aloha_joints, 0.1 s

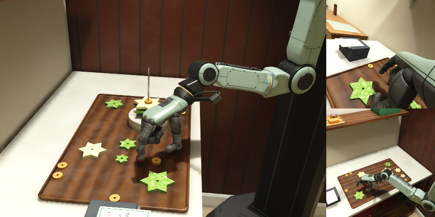R joints 25 -3 107 16 -56 -2, 584 -144 78, 27 16 -95, 90 -38 20, 39, tips 21 23 129, 27 109 150, 8 52 90, -14 48 79. Torso joints 735. Base. Camera 1125 385 624, -64 -61 -47, -70 71 4
[0.438, -0.052, 1.865, 0.284, -0.976, -0.034, 0.34, 0.021, 0.023, 0.129, 0.027, 0.109, 0.150, 0.008, 0.052, 0.090, -0.014, 0.048, 0.079, 0.735, 0.000, 0.000, 0.000]

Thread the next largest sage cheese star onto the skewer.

[0.366, -0.062, 1.765, 0.249, -0.837, 0.014, 0.34, 0.021, 0.022, 0.130, 0.027, 0.108, 0.150, 0.008, 0.052, 0.090, -0.014, 0.048, 0.079, 0.735, 0.000, 0.000, 0.000]
